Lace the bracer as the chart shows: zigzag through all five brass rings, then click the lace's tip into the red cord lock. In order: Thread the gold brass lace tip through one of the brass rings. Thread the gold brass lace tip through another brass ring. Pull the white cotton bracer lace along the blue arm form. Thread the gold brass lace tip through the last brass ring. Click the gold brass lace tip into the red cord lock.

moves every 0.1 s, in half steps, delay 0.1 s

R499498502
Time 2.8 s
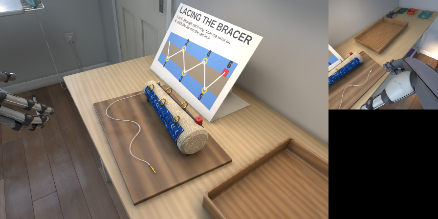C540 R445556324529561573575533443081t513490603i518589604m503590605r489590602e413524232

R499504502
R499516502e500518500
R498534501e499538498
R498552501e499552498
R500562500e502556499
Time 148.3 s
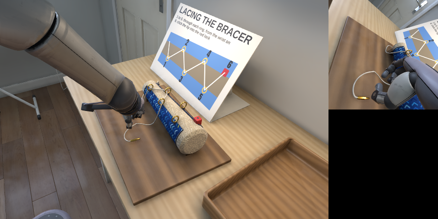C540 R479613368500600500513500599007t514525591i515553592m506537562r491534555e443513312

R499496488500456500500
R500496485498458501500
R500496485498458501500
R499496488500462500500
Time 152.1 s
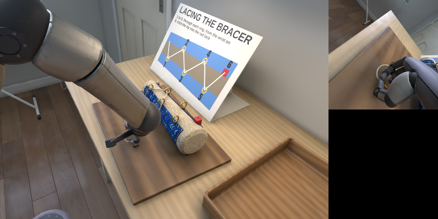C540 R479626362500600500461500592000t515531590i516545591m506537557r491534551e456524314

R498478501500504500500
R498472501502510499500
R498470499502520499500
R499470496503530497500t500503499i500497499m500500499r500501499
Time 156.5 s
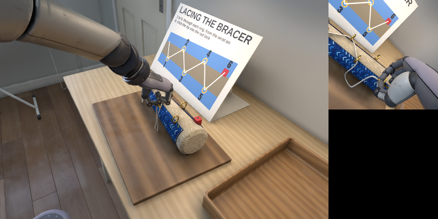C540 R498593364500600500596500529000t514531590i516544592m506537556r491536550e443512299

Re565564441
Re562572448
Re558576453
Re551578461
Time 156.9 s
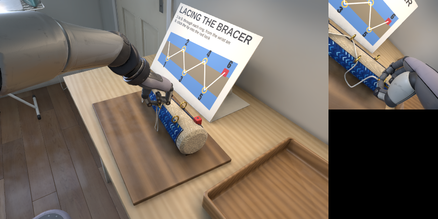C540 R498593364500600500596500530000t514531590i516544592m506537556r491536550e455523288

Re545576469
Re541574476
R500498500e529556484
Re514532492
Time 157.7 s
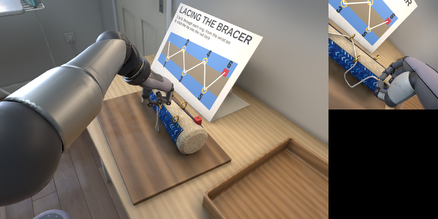C540 R498593364500600500596500529000t514531590i516544592m506537556r491536550e466541281

hold
hold
hold
hold
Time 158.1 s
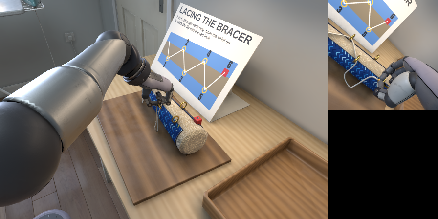C540 R498593363500600500596500529000t514531590i516544592m506537556r491536550e466541281

hold
R508502514497500505500
R521504530494500510500
R537508550492500515500
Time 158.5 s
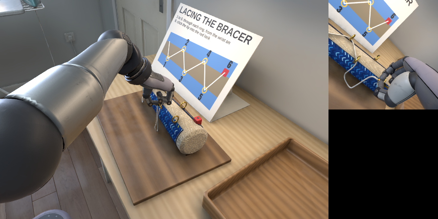C540 R499593364499600499596502529000t514531591i516544592m506537556r491536550e466540282

R549510563491500519500
R555512572489500522500
R554516574491498521500
R545524564493498519500
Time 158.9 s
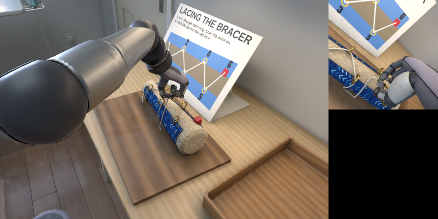C540 R508595375486599493595515529000t514531591i516544592m506537556r491536550e468539297

R535532551494500514500
R520536526
R507534509
R499522498
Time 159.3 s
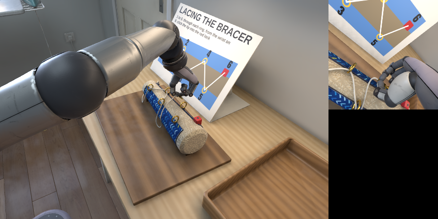C540 R513601383478597489593524528000t514531591i516544592m506537556r491536550e470544313

hold
hold
hold
hold
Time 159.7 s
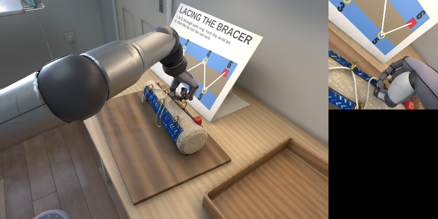C540 R513603383478597489593524528000t514531591i516544592m506537556r491536550e470545313

hold
hold
R496496499
hold
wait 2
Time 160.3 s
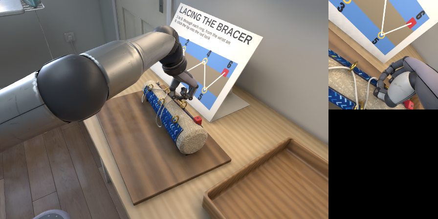C540 R513603383479597489593524528000t514531591i516544592m506537556r491536550e470545312

R501498489
R504500478t501502499i500497498
R505502474i500498498m500500501
R506502476r500499501
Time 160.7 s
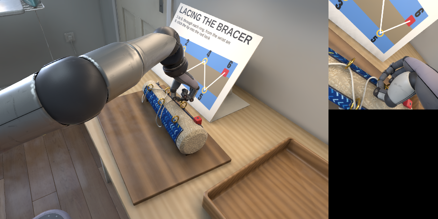C540 R514603381478597489593524528000t515531591i516544592m506537556r491536550e470545311

R506500484m500500502
R506500492i500498499
R506502498500502500500r500500501
R506502500498504501500m500500501
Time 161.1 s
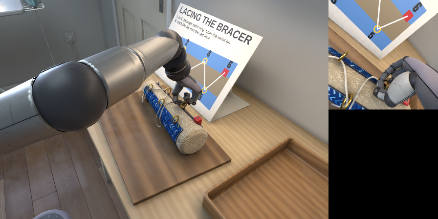C540 R515604378478597489593524528000t515531590i516545592m506537557r491535551e471545308

R504500501498506499500
R502500499498508499500
R500500500r500500501
hold
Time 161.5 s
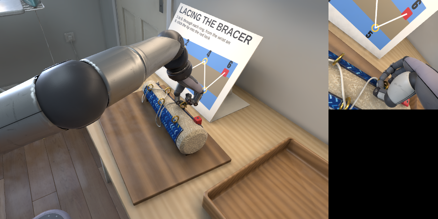C540 R516604378478597489594524524000t515531590i516545592m506537558r491535551e471545309

hold
hold
hold
R502500499t500501500i500499500
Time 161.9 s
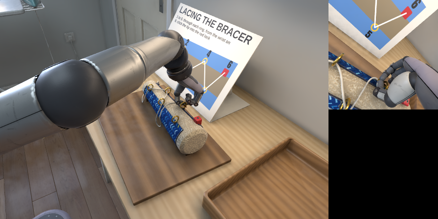C540 R516604378478597489594524524000t515531591i516544592m506537558r491535552e471545310

R504500501t500501500i500500501
R504500501t500499500i500502500
Rt500497499i500503499
hold
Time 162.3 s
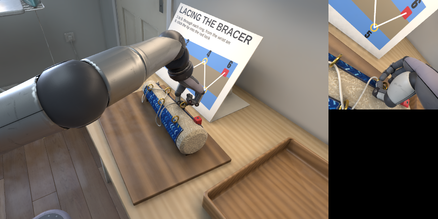C540 R517605378478597489594524524000t516529591i516546592m506537558r491535552e471545310

R500498500500502500500
R499498498500514500500
R497498497500528500500t499500500
R497498497500538500500
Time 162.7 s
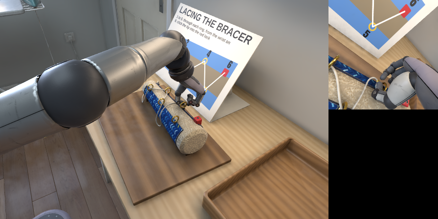C540 R518605378477597490595524519003t516527590i516548591m506537558r491535552e471546311

R496498495499540498500
R496498495501542498500
R496498495501542498500
R496498495501540498500t500501500
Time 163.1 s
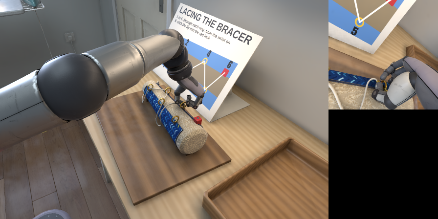C540 R517605377477597496597523494003t515527590i516548591m506537558r491535552e470544313

R496498495499540498500
R495498495499540496500
R495500495501542496500
R495500495501542496500t500501500
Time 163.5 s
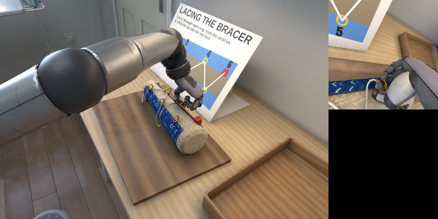C540 R517605376478598502593522470003t515527591i516548591m506537558r491535552e469544316

R495498495501540496500
R495498495500540494500
R495498495500538494500t500502500
R497498497501526496500
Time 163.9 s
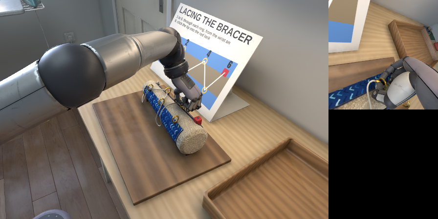C540 R517605376483598509583519447003t515527591i516548591m506537558r491535552e468543318

hold
hold
R498500501
Rt500502499
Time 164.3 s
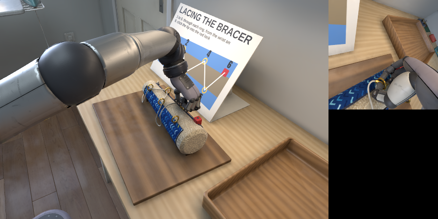C540 R517605375485598510578518441002t515527591i516548591m506537558r491535552e468543319

hold
hold
hold
Rt501501499
Rt500501500i500497501m499500504r500499503
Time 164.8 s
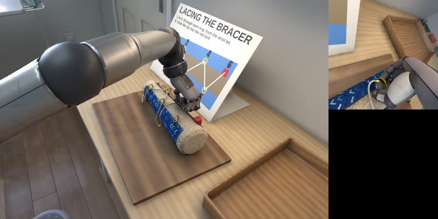C540 R516605376485598510578518441002t515528591i516548591m506537558r491535552e468543320

Ri500496501
Ri500496500
Rt500503499i500499499m500500501
Rt500504498i500499498m500500499r500500498
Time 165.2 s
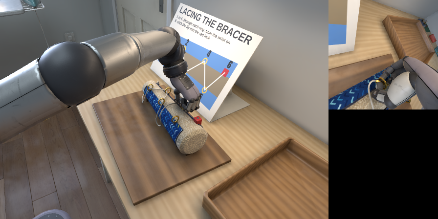C540 R517605376485598510578518441001t515527591i516545592m505536561r491534555e468543320

Rm500500497
R496498499t500505499i500498499r500500498
Rm500500497r500500498
R496498501m500500497r500500498
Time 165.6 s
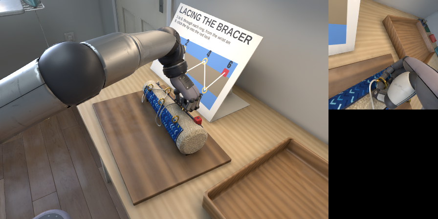C540 R516605376485598510578518441000t514529590i516544591m505537559r491534553e468543319

Rt501503499
R497498503t501502499r500501499
hold
R495498504m500500501
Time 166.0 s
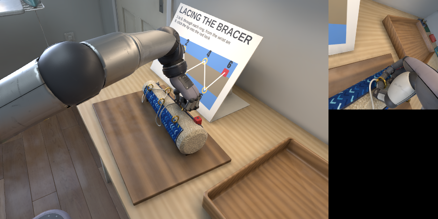C540 R516604376485598510578518441000t514530590i516545591m505537556r491534551e468543319

hold
hold
R494498502497498497500
R492496500496496495500
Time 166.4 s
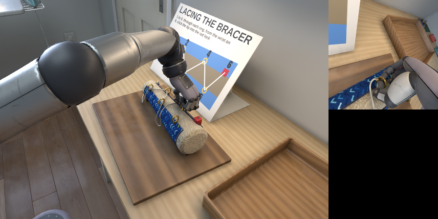C540 R516604376485598510578518441000t514530590i516545592m505536557r491535551e468543320

R489496499496494493500
R487494499496492493500
R487494499496492493500
R489496499496494493500
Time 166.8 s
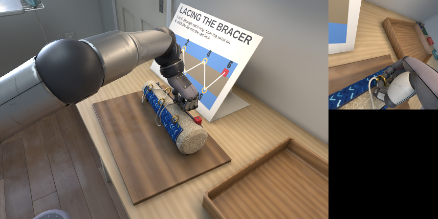C540 R515604375488599508581514443000t515531590i516545592m505537557r491535551e467542319

R491496498496496493500
R491496498496496495500
R491496498
Rt499500500
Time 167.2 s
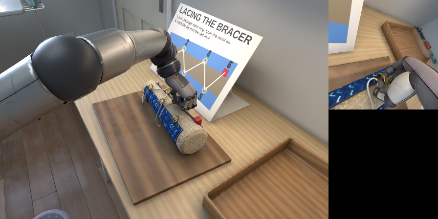C540 R515604375492600505583509445000t515531590i516546592m505537557r491535551e467540318

hold
hold
R488496503i501498499
R483496507t500501500i500499500
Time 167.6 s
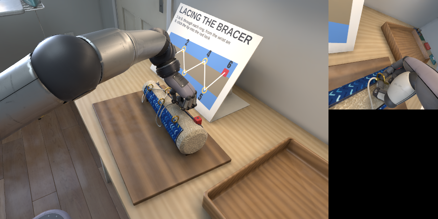C540 R515604375492600505584509446000t515530590i516546592m505537557r491535551e467540318

R483496507t501499500i500501500
Rt501498500i500501499
Rt500499500
R490500503500498500500
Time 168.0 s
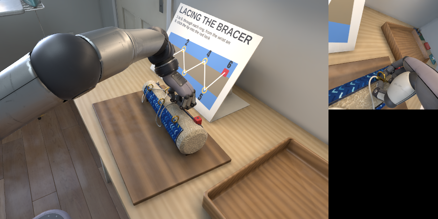C540 R513603376492600505584509446001t516530590i515551593m505537557r491535551e466540319

R492498500504488501500i500496499
R491498498506478500500i500495499
R491498496509472502500i500494498
R491498496509468502500
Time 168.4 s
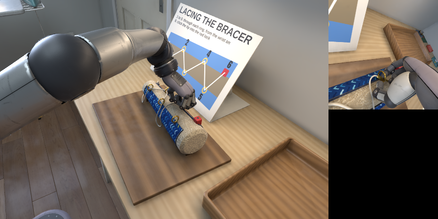C540 R513603376492599506587510451002t515530590i515552593m505537557r491535551e467539316

R491498496509468502500i500493498
R491498496509466502500i501492497
R491498496509466502500
R493498498509466502500i501491497
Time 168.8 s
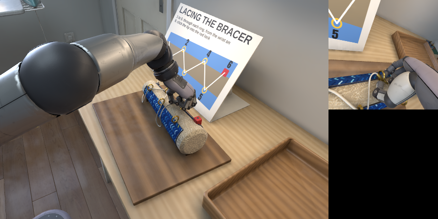C540 R513603375489599509594513469002t515530590i515552593m505537557r491535551e468539309

R493498498511468501500
R491498498511468503500i501491496
R491498498511468503500
R491498498509466504500
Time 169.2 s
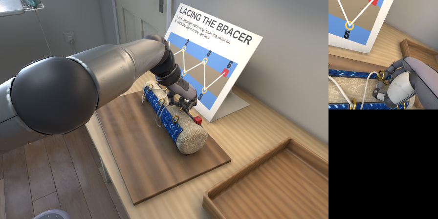C540 R513603374486598513598516490001t515530590i515550593m505537557r491535551e469541301

R491498498509466502500i501491496
R493498498509468502500
R491498498506478500500
hold
